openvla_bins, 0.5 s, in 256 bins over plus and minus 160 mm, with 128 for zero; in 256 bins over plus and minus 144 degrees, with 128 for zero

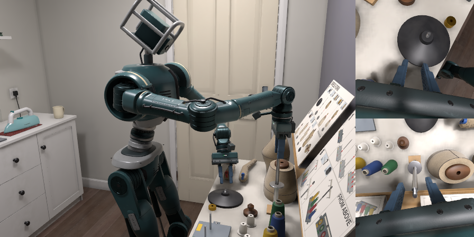R 363 121 1062, 3 97 26, 15 -26 95, 46. L 210 269 1284, 3 96 -29, -100 3 -1, 30. Base. Camera 1437, -2 -97 -26

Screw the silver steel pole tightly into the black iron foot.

128 143 132 128 128 128 11 128 144 126 128 128 129 69 128 128 128
